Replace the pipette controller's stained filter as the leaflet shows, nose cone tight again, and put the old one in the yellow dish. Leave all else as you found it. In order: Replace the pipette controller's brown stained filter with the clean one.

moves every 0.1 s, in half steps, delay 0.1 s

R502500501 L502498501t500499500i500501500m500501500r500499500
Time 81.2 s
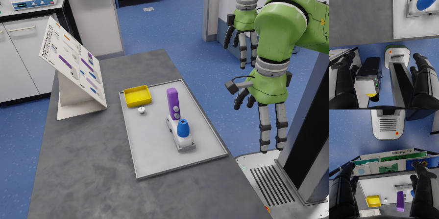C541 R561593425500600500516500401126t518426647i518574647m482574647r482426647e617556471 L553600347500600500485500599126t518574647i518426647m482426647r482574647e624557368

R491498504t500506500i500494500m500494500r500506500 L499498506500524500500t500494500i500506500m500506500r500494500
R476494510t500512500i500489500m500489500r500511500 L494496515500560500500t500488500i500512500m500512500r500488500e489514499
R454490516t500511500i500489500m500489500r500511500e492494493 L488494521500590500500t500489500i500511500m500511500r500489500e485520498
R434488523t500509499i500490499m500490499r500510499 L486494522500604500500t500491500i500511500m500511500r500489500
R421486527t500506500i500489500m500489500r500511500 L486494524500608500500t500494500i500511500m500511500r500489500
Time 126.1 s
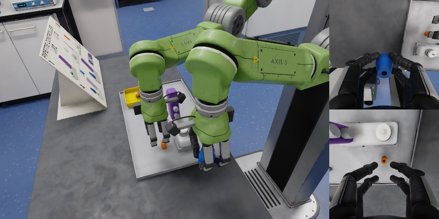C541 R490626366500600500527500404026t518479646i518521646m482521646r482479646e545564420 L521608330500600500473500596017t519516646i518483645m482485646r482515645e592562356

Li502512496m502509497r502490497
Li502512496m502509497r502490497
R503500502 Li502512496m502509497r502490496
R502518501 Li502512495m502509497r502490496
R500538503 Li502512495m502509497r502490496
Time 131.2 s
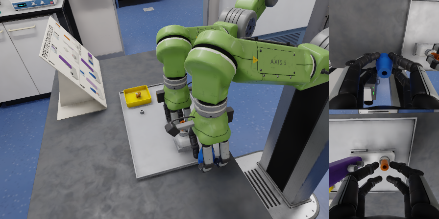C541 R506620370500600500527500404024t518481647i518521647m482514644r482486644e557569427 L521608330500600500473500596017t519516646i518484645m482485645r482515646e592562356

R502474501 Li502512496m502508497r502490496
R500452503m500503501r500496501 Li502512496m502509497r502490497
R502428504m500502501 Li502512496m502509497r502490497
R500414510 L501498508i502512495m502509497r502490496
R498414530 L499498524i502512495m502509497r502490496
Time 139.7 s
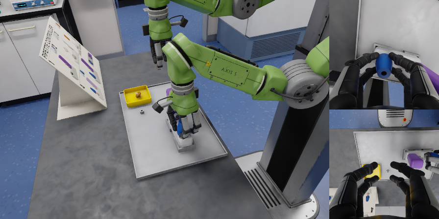C541 R496595422500600500527500404027t518479647i518522647m482521647r482479646e563558450 L510626371500600500455500589019t519517645i518482646m482484645r482516646e583587366

Lt499509500i500493500m500491501r500509500
Lt499508501i500492501m500490502r500510501
Lt500504501i500495501m500494501r500506501
L502496501500486500500
L500498500500458500500
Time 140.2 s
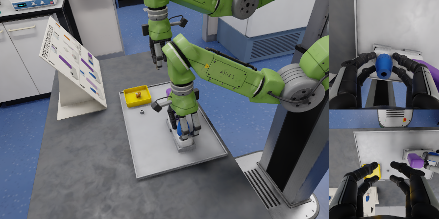C541 R496595422500600500527500404027t518479647i518522647m482521647r482479646e563558450 L510626371500600500460501592036t518526646i518474647m482474647r482526646e582589366

L501500498500428500500
L503498500500408500500e500500500
L503498500500396500500
L502498501500392500500
L502498501499392502500
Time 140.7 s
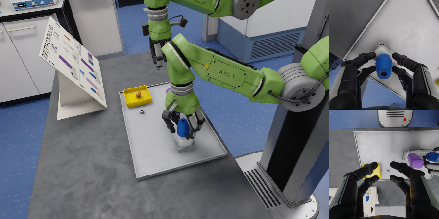C541 R496595422500600500527500404027t518479647i518522647m482521647r482479646e563558450 L510626371501600500411501546036t518526646i518474647m482474646r482526647e582588366

L503498500499392502500
Re498498499 L503498500500392500500e498498499
L503498500500392500500
L500498500500392500500
L502500501500392500500
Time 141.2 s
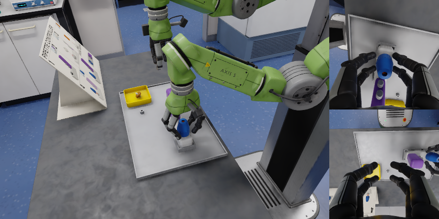C541 R496595422500600500527500404027t518479647i518522647m482521647r482479646e563558450 L510626371500600500414500449036t518526646i518474647m482474646r482526647e583587366

L503500500500392500500
L503498500500392500500
L503498500500392500500
L502498501500392500500
L502500501500392500500
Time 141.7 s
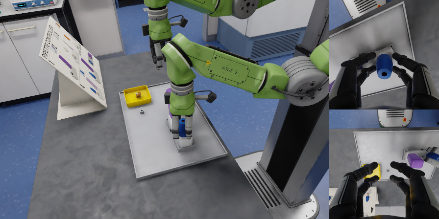C541 R496595422500600500527500404027t518479647i518522647m482521647r482479646e563558450 L510626371500600500498500400036t518526646i518474647m482474646r482526647e584583366

L500498500500392500500
L503498500500394500500
L503498500500392500500
L503500500500392500500
L503500500500392500500
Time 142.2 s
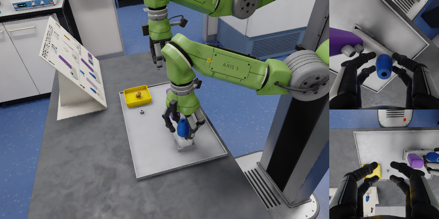C541 R496595422500600500527500404027t518479647i518522647m482521647r482479646e563558450 L510626371500600500583500445036t518526646i518474647m482474646r482526647e585579366

L502498501500392500500
L502498501499392502500
L503498500499392502500
L503498500500392500500
L503498500500394500500
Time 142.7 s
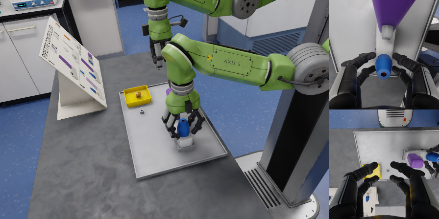C541 R496595422500600500527500404027t518479647i518522647m482521647r482479646e563558450 L510626371500600500591500542036t518526646i518474647m482474646r482526647e586575366

L502498501500392500500
L502500501500392500500
L500498500500392500500
L503498500500394500500
L503498500499392502500
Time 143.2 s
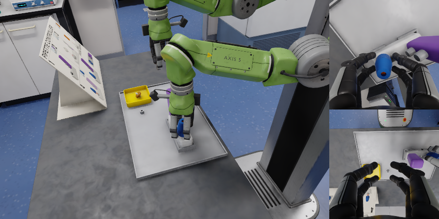C541 R496595422500600500527500404027t518479647i518522647m482521647r482479646e563558450 L510626371501600500513500599036t518526646i518474647m482474646r482526647e586569366

L503498500499406502500t500495500i500505500m500505500r500495500
L502500501500434500500t500490500i500511500m500510500r500489500
L499500502500454500500t500489500i500512500m500512500r500488500
L500498500500470500500t500498499i500504499m500503499r500497499
Re498502499 L503498500500486500500t500496498i500508497m500507497r500494497e498458499
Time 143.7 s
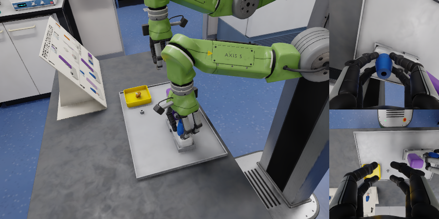C541 R496595422500600500527500404027t518479647i518522647m482521647r482479646e563558450 L510626371500600500442500581020t518517647i518481647m482482647r482518647e587566366

L504498501500496500500t500494497i500510495m500510495r500492496
Lm500509497
Li500507497m500507498
hold
L503498500500514500500
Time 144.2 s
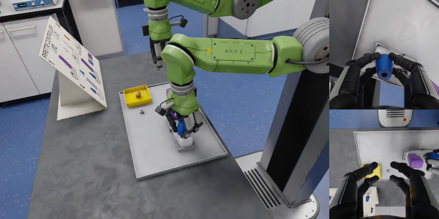C541 R496595422500600500527500404027t518479647i518522647m482521647r482479646e563558450 L510626371500600500437500577017t518517646i518484645m482484645r482516645e587560366

L503498500500544500500
L502498501500572500500
L502498501500592500500t500494498i500508497m500507497r500491497
L502498501500602500500t500493497i500510496m500509496r500490496
L503500500500604500500t500492497i500512496m500511496r500488496
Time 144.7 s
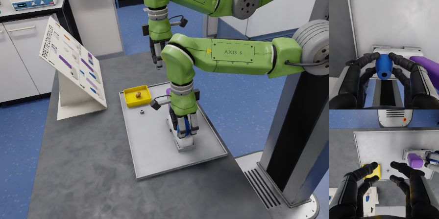C541 R496595422500600500527500404027t518479647i518522647m482521647r482479646e563558450 L510626371500600500480500598017t519516646i518483645m482484645r482516645e587562366

L501498498502604501500t500492497i500513495
L503498500502606501500m500511496e498518499
Re500494500 L503498500500606500500
L503500500500606500500r500488495
L500498500500604500500
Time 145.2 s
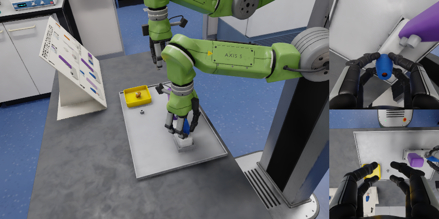C541 R496595422500600500527500404027t518479647i518522647m482521647r482479646e563558450 L510626371500600500577500564016t519516645i518484645m482484645r482516645e587567366

L502498501500604500500
L502498501500606500500
L503500500500606500500
L502498501500606500500
L502498501501604498500
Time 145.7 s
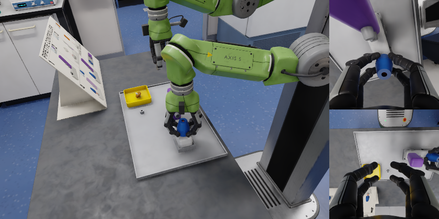C541 R496595422500600500527500404027t518479647i518522647m482521647r482479646e563558450 L510626371500600500598500481016t519516645i518484645m482484645r482515645e587569366

L503498500501604498500
L503498500502606501500
L502498501502606501500
L503498500500604500500
L503500500500606500500
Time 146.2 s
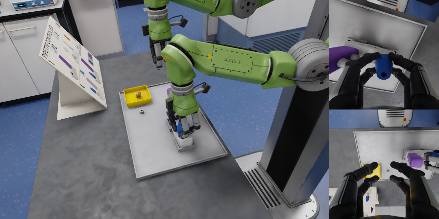C541 R496595422500600500527500404027t518479647i518522647m482521647r482479646e563558450 L510626371500600500538500408016t519516645i518484645m482484645r482515645e586573366

L502498501500606500500
L502498501500604500500
L502498501500606500500
L503498500500606500500
L503498500502606501500
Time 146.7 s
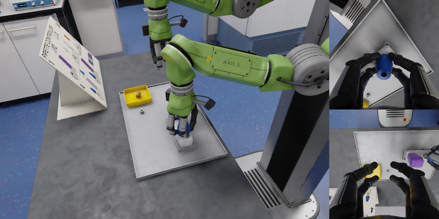C541 R496595422500600500527500404027t518479647i518522647m482521647r482479646e563558450 L510626371500600500436500423016t519516645i518484645m482484645r482515645e586577366

L503500500502606501500
L502498501500604500500
L502498501500604500500
L503498500500606500500
L503498500500606500500
